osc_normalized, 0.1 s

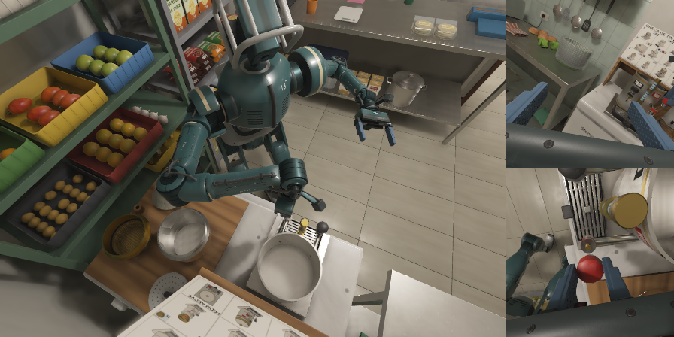R 457 -139 203, -1 0 -100, 64 -77 -1, 34. L 403 286 207, 86 -51 -7, -48 -84 25, 110. Base. Camera 661 -325 863, -49 21 -84, 48 88 -6

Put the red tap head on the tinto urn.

[0.009, 0.005, -0.008, 0.000, 0.000, 0.000, 0.60, 0.000, 0.000, 0.000, 0.000, 0.000, 0.000, -1.00, 0.000, 0.000, 0.000]
